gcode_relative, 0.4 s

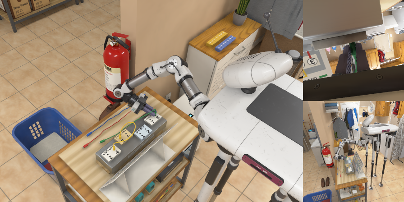R 598 -40 907, -88 -31 -37, 34 -94 0, 12. Base. Camera -28 785 2175, 41 -52 -75, -74 -67 6

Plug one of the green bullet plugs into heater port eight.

G91 G1 X0.2 Y0.6 Z7.5 A-0.1 B0.2 C0.1 S0.0
